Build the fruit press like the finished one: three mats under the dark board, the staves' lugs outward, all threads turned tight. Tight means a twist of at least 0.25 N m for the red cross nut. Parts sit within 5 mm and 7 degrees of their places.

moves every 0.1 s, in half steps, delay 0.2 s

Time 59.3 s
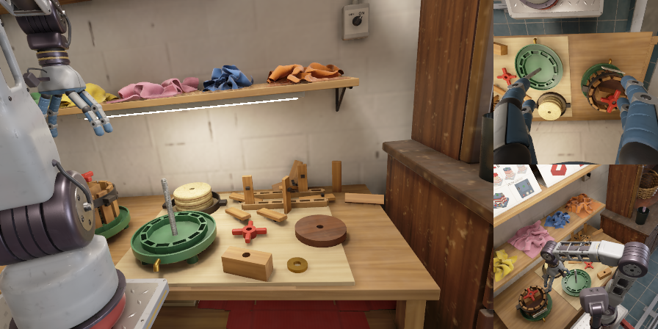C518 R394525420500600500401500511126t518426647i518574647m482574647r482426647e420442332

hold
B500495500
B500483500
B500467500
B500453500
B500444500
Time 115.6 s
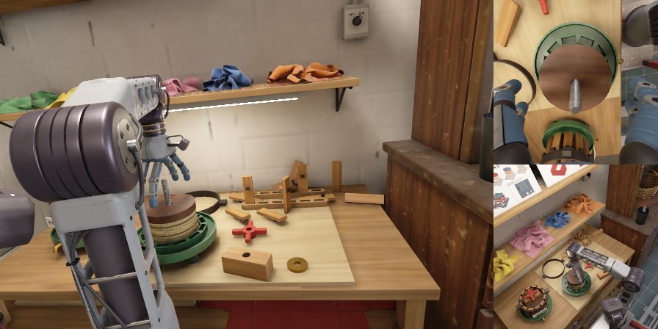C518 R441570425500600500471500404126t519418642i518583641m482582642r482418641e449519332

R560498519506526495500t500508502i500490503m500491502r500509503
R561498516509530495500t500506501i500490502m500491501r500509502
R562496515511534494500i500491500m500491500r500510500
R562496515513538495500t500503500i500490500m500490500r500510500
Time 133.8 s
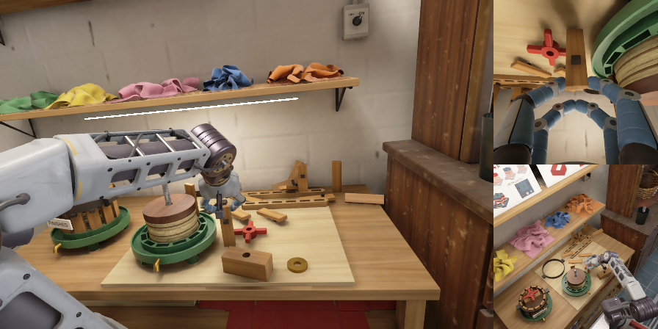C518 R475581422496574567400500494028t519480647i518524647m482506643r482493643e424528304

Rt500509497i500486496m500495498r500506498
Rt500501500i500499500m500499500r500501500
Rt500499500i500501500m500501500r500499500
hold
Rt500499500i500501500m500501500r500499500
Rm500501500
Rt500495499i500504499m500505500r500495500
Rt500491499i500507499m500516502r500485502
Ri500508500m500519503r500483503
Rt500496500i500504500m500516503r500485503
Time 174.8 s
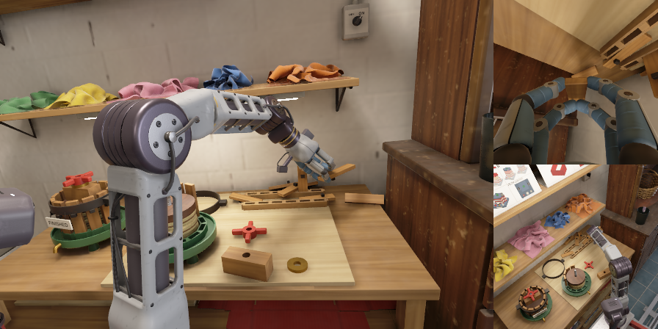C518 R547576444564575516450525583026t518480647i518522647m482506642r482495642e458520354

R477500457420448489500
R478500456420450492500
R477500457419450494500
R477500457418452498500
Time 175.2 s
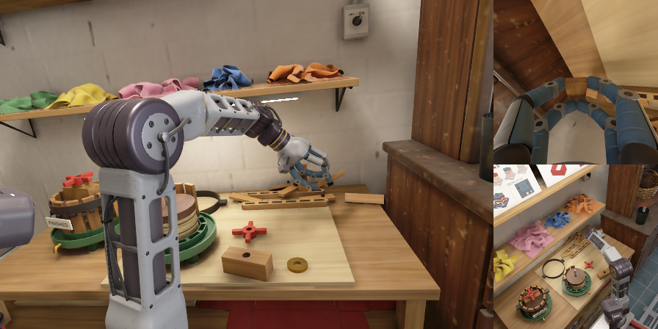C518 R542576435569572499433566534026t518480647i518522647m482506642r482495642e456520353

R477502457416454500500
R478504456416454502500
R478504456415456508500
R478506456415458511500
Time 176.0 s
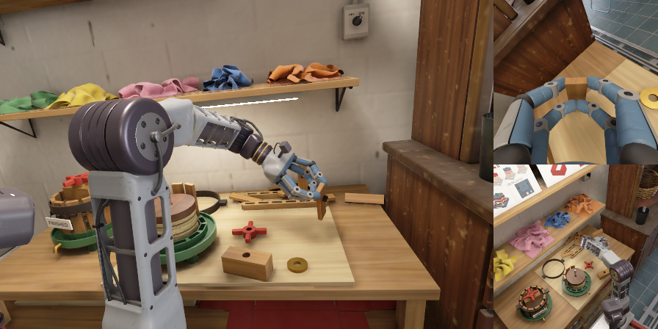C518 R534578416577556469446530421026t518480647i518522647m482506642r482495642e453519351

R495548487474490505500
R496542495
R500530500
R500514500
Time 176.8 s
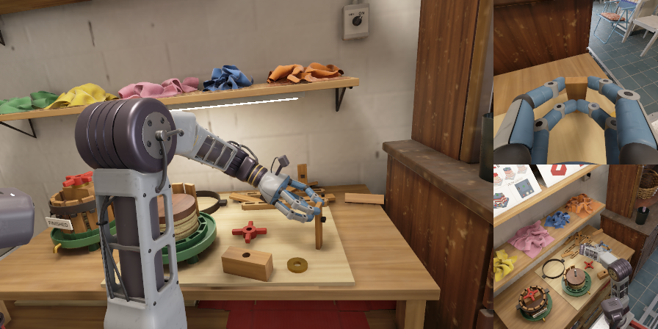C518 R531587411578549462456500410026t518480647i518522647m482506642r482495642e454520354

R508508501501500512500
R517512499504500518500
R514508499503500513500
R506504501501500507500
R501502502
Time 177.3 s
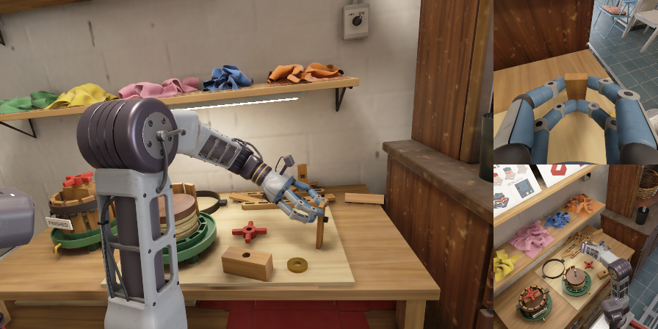C518 R533589411574555462456497410026t518480647i518522647m482506642r482495642e455520354

hold
Rt500514495i500479493m500492496r500508496
Rt500505499i500493498m500497499r500503499
Rt500499500i500500501m500501500r500499500
Ri500501500
Rt500499500m500501500r500499500
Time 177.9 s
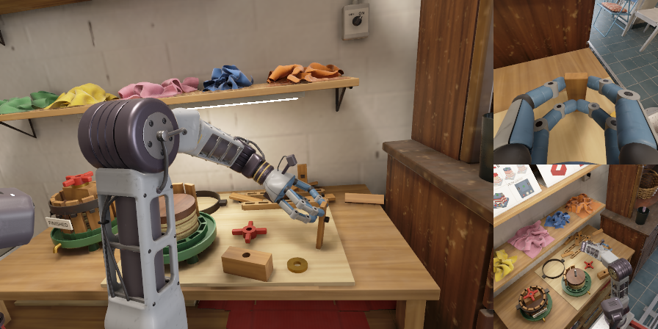C518 R533589411573556462456497410028t519480647i518523647m482507643r482495643e455520354

Rt500499500i500500499
Rt500497500i500502500m500503500r500497500
Rt500493499i500506499m500510501r500489501
R500500500t500491499i500509499m500517503r500481503
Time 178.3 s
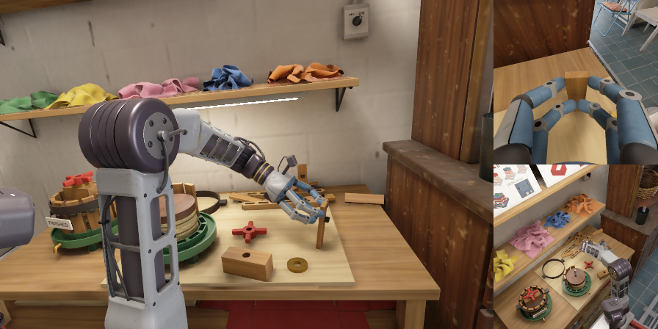C518 R533589411573556462456497410031t518478647i518525647m482508643r482493643e455520354

Rt500494499i500506499m500517503r500482503
Rt500498500i500502500m500513502r500487502
Ri500499500m500507501r500493501
R498500501i500498500r500496501
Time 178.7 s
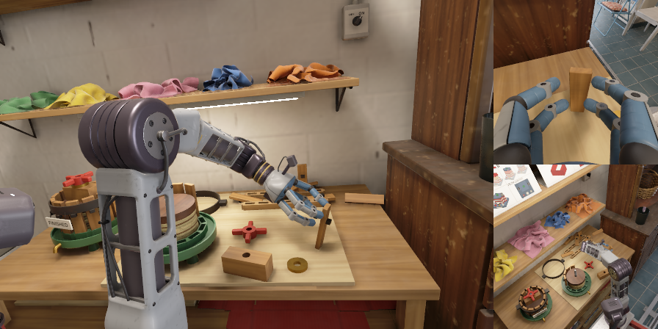C518 R533589411573556462456497410047t518469646i518532646m482524646r482476646e455520354

R485500507
R471500515
R462500520
R466502519
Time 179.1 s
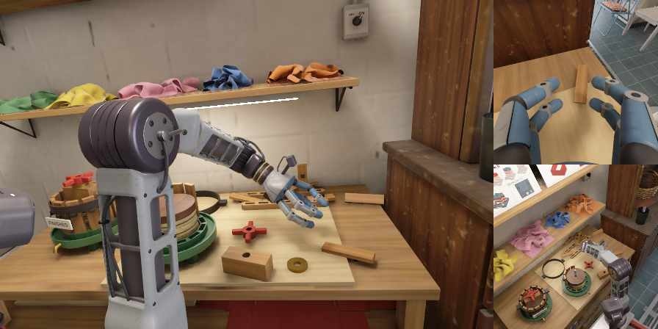C518 R531589412573556462456497410045t518470647i518531647m482529646r482471647e455520355

R479502512
hold
hold
R500500500
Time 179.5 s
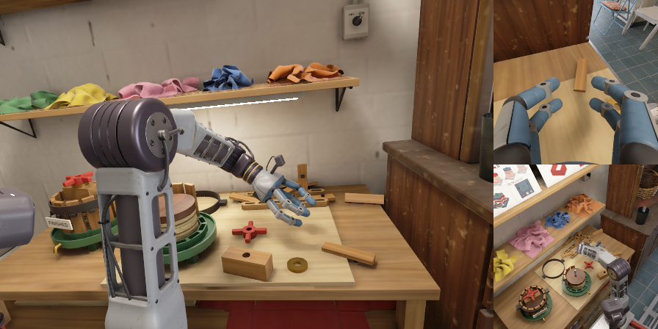C518 R526589415573556462456497410045t518470647i518530647m482529646r482471647e454520356

R500498500503502500500t500502500i500498500m500499500r500502500
R504490502516508501500t500505500i500495500m500496500r500505500
R511480504530518502500
R512474506548530506500t500505500i500495500m500496500r500505500
R513474507557540509500t500505500i500495500m500496500r500505500
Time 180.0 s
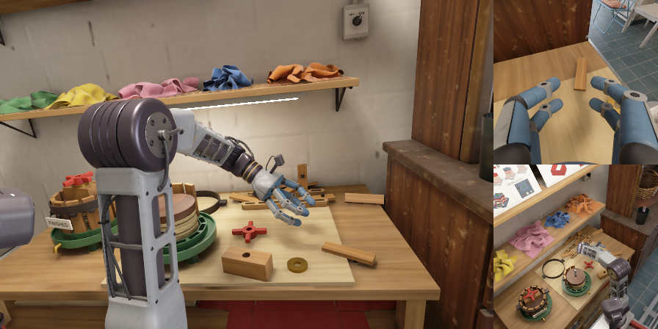C518 R526588415572559463452503412039t518473647i518528647m482527646r482473647e454520354

R514472505559546510500i500495500m500496500
R515472503555550513500t500508497i500488496m500488497r500513496
R516472501552552515500t500501500i500499500m500500501r500501500
R519472498551554516500i500501501m500500501
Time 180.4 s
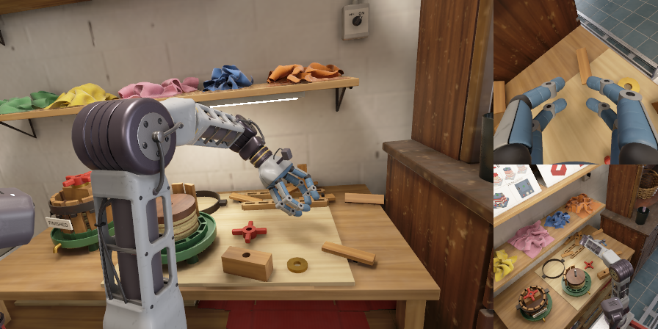C518 R529583417558576471429529436028t518479646i518522646m482522646r482479647e454519351

R522474496545556518500
R524476492542558521500
R525480490537558524500
R526482488534556527500
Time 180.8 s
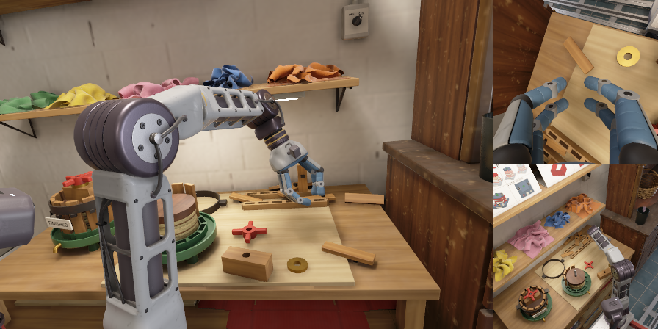C518 R532578417538590481408534479025t518479646i518521647m482521647r482480646e457519351

R526490488531556529500
R523496484526554530500
R520504487519544528500
R515508491514532522500
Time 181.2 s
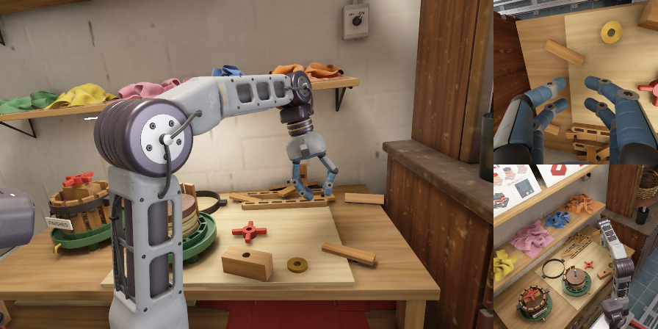C518 R536575414514599493404515524026t518479646i518521647m482521647r482479647e463520353

R509506495507516512500
hold
R498502501500500500500
hold
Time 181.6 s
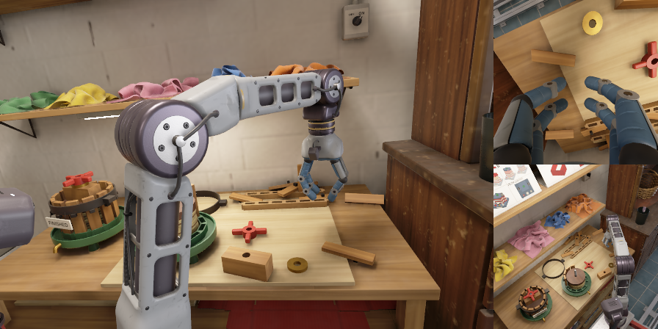C518 R538576413500600500410500543026t518479646i518521647m482521647r482479647e466521354

hold
R513512485500514500500t500498500i500502500m500502500r500498500
R526526472500532500500t500495500i500505500m500505500r500494500
R536536462500556500500t500492500i500508500m500508500r500492500
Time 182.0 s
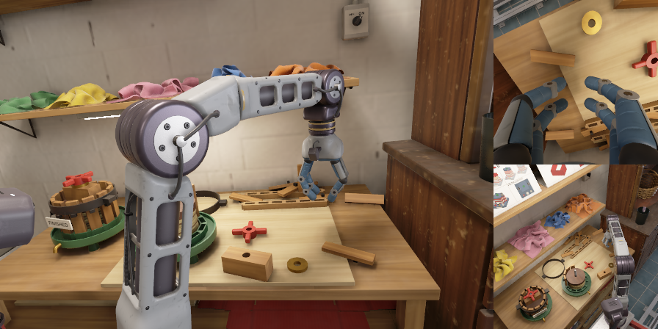C518 R538577413500600500410500544026t518479646i518521647m482521647r482479647e466521353

R538538460500572500500
R541538458500582500500
R539536459501584502500
R539534462500584500500
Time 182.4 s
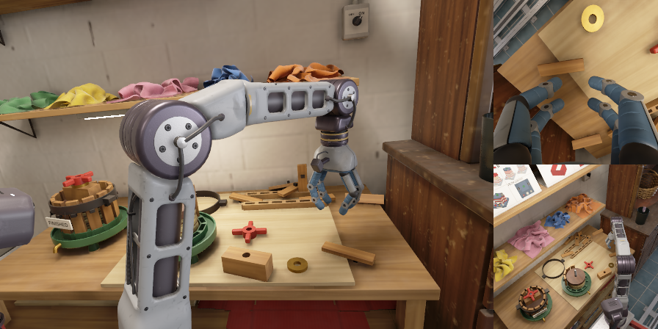C518 R545584405500600500435500576041t518472646i518528647m482528647r482472647e469521352

R538536460498584501500
R538536460498584501500
R538536460500586500500
R538538460500584500500
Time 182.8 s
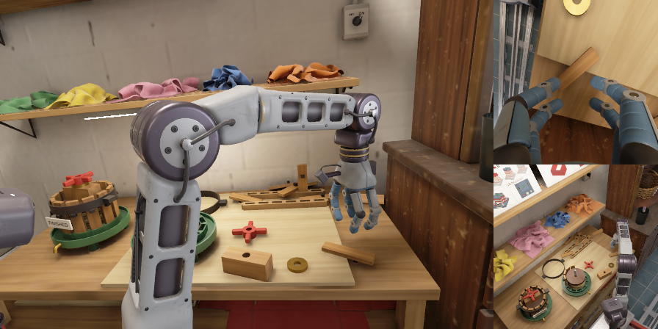C518 R553591397499600500489500599042t518471646i518529647m482529647r482471647e473522352

R536540462498580501500
R528542471498564501500
R518538481500544500500
R508526491500522500500
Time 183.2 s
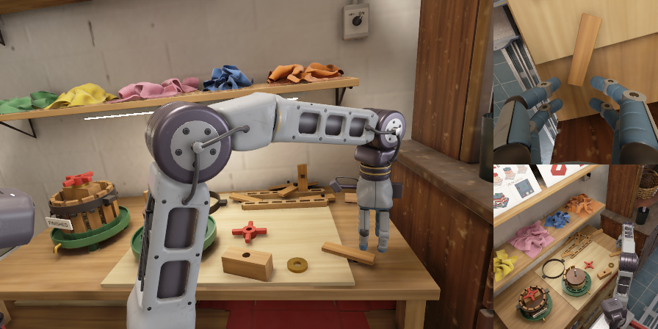C518 R561599390499600500545500589042t518471646i518529647m482529647r482471647e477523352

hold
hold
R500500500
R500502500
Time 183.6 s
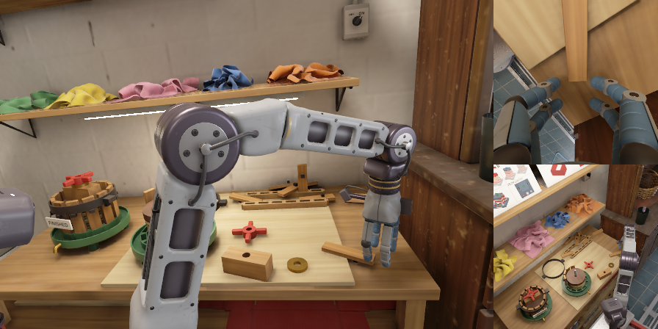C518 R562603388499600501558500582042t518471646i518529647m482529647r482471647e478523352

R504516502504498505500
R508530504506496511500
R508538504506498511500
R504534502
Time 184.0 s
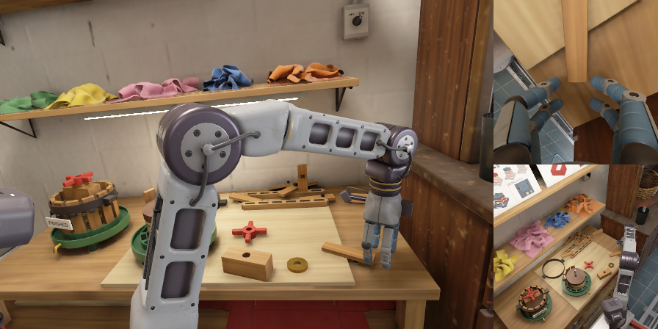C518 R563607388496600503556500583042t518471646i518529647m482529647r482471647e481524352

R500520500
hold
hold
Rt500501500i500498500m500498500r500502500
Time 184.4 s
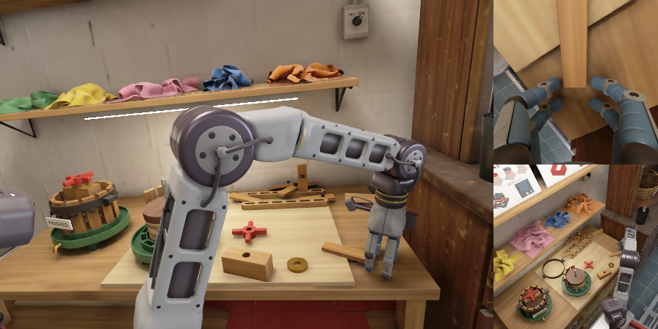C518 R563611389493600504556501583042t518471646i518529647m482529647r482471647e483525353

Rt500505500i500494500m500494500r500505500
Rt500508500i500491500m500491500r500509500
Rt500511500i500489500m500489500r500511500
Rt500511500m500493500r500511500
Rt500502499i500495498m500497499r500502499
hold
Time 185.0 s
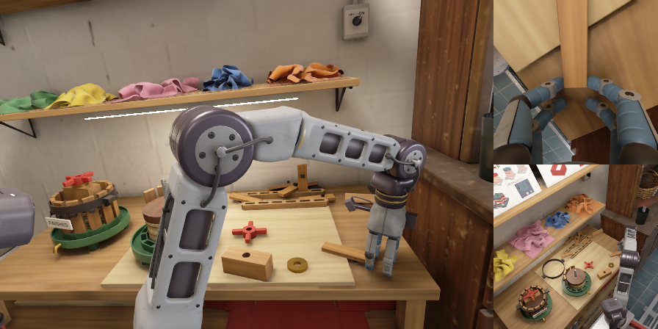C518 R563611389493600504556501583028t518478647i518523648m482519647r482480647e483525353

Rt500499498
R500498500t500501499
R498478501501500502500
R497456502504500505500t500503499i500498499
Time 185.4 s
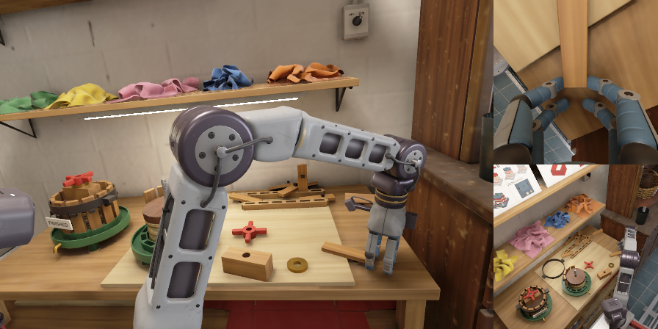C518 R563611389493600504556501583029t518477646i518522646m482518646r482481646e483525353

R492438506506500508500t500504499i500497499m500499499r500501499
R485432509506500511500
R474430518506500511500
R467434523507500509500
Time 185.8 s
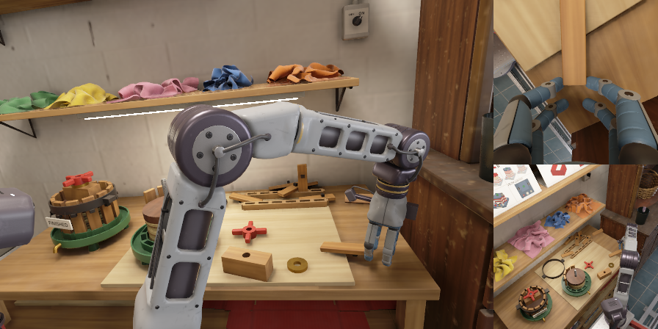C518 R562602390489599507556500583028t518478646i518521646m482517645r482481645e482525352

R459442529507502509500i500496500r500500501
R455452530506502508500
R447464536
R444472539t500502500i500497499r500501500
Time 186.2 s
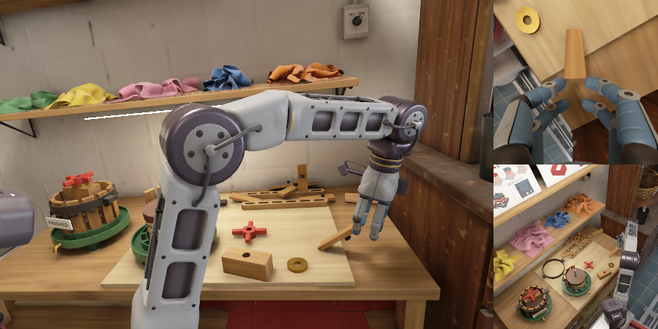C518 R555589395483598511557500582025t518479646i518520646m482517645r482482645e478523351

R450480537496500495500
R459488529493500491500
R467494523491500485500
R472498519489500483500
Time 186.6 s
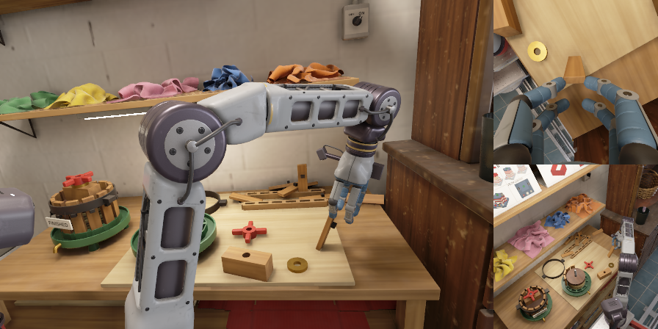C518 R544583402484598510557500582025t518478646i518520646m482517645r482482646e471521351

R475498517489500483500
R478498517488500484500
R483490511490500487500
R491482507494500492500
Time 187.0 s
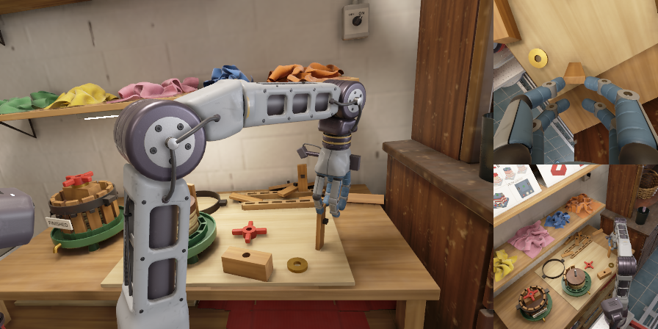C518 R539582405496600503557500582026t518478646i518520646m482517645r482482646e464520350

R497484502
Rt500502500i500497500m500499501r500501500
Rt500502500i500498500
Rt500500501i500501501m500502502r500499501
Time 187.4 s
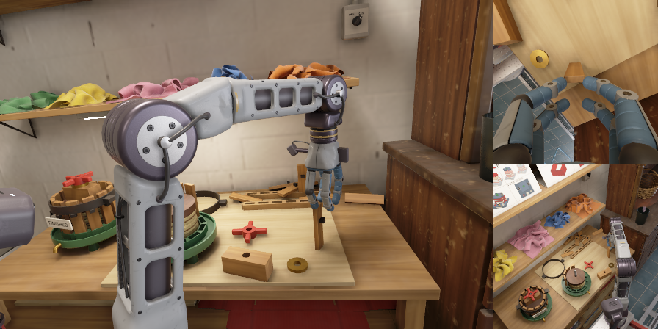C518 R537579406500600499557500582021t518481646i518517646m482517645r482482646e463520350

Rt500503501i500498501m500499501r500502501
Rt500504501m500497501r500503501
Rt500503499i500496499m500495499r500504499
Rt500504498i500495498m500494498r500505498
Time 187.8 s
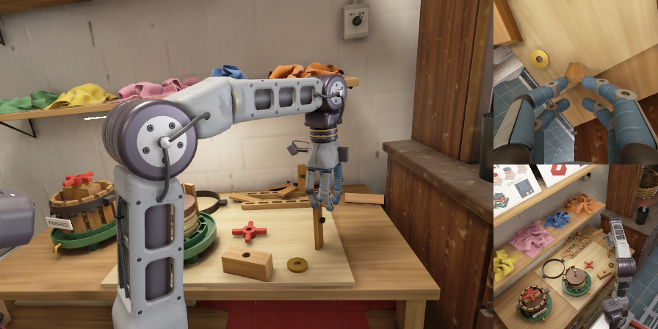C518 R537579406500600500557500582018t518483647i518516647m482517647r482483647e463520350

Ri500495498m500495498r500505498
Rt500501501i500500501m500501501r500500501
Rt500495501i500506501m500507501r500493501
Rt500490501i500510501m500511501r500489501
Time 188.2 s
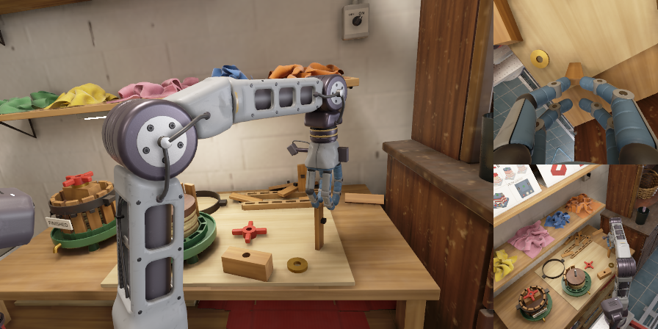C518 R537579406500600500557500582010t518487645i518512645m482511645r482488645e463520350

Rt500485500i500512500m500512500r500488500
Rt500483500i500512500m500512500r500488500
Rt500486499m500509500
Rt500496500
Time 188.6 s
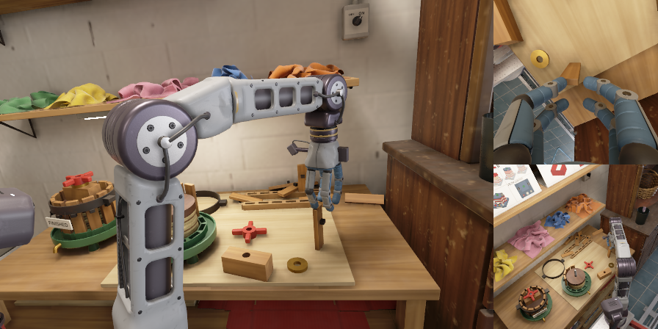C518 R537579406500600500557500582031t518475646i518522646m482522646r482478646e463520350

R500504500502498499500t500503500
R500510500502494499500
R502512499500492500500
R502508499
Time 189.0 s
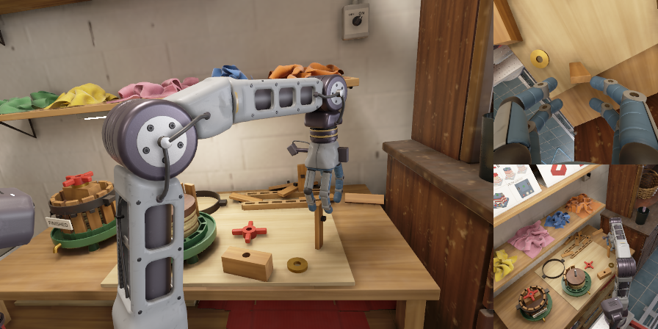C518 R537580406501600500556500583044t518469646i518529647m482529646r482471646e462520349

R500502500500498500500t500501500
hold
R500500500
hold
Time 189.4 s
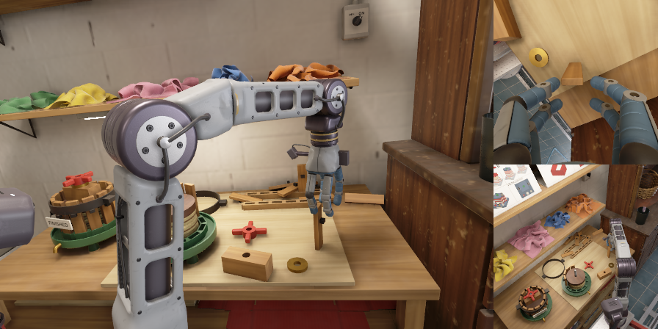C518 R537581406501600500553500585043t518471646i518529647m482529646r482471646e463520349

hold
hold
hold
hold
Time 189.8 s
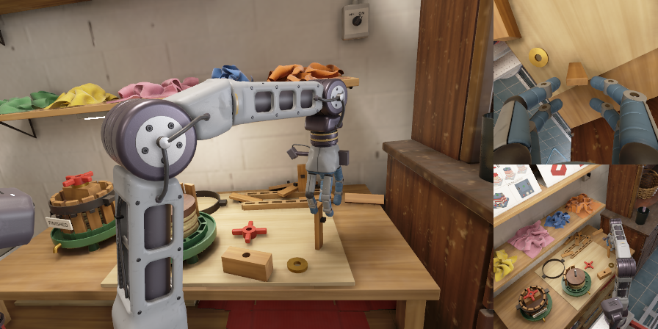C518 R537581406501600500553500585042t518471646i518529647m482529646r482471646e463520349

hold
hold
hold
hold
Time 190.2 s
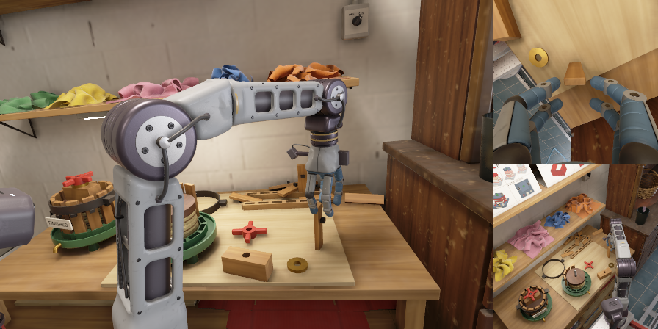C518 R537581406501600500553500585042t518471646i518529647m482529646r482471646e463520349

hold
hold
hold
hold
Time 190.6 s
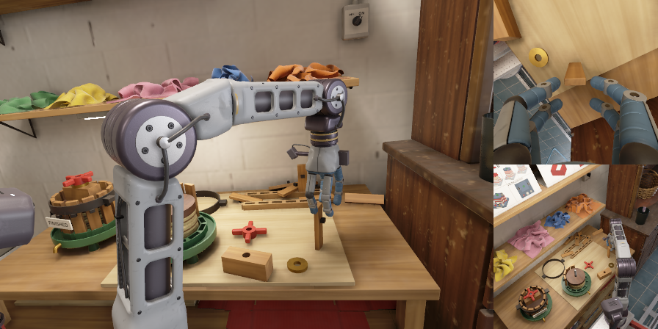C518 R537581406501600500553500585042t518471646i518529647m482529646r482471646e463520349

R500486500
R500474500
R500468500
R500472500
